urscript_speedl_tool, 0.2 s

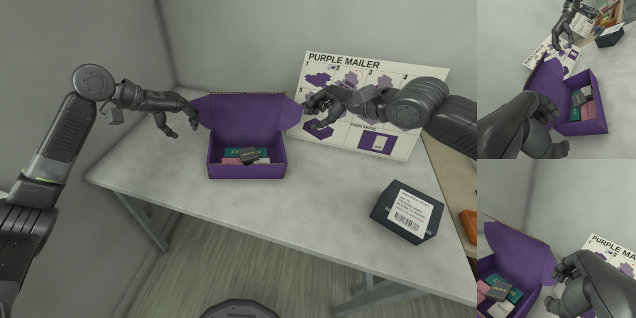R 198 340 452, -44 87 21, -17 -31 94, 31, tips 15 24 124, 21 70 126, 4 70 125, -13 71 121, -27 73 110. L -151 367 437, 21 97 12, -88 24 -41, 42, tips 15 -18 124, 21 -75 125, 4 -75 126, -13 -75 122, -28 -78 109. Base. Head 3 44. Camera 544, 0 75 67, 100 0 0

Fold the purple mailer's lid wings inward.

speedl(in_tool([0.013, -0.032, 0.012, 0.20, -0.18, -0.64]), a=5) # right
rq_move(172) # right
set_thumb([0.000, 0.000, 0.000]) # right
set_index([0.000, 0.000, 0.000]) # right
set_middle([0.000, 0.000, 0.000]) # right
set_ring([0.000, 0.000, 0.000]) # right
set_little([0.000, 0.000, 0.000]) # right
speedl(in_tool([-0.041, 0.002, -0.041, 0.15, 0.11, -0.66]), a=5) # left
rq_move(144) # left
set_thumb([0.000, 0.000, 0.000]) # left
set_index([0.000, 0.000, 0.000]) # left
set_middle([0.000, 0.000, 0.000]) # left
set_ring([0.000, 0.000, 0.000]) # left
set_little([0.000, 0.000, 0.000]) # left
set_base([0.000, 0.000, 0.00])
set_head([0.00, 0.00])
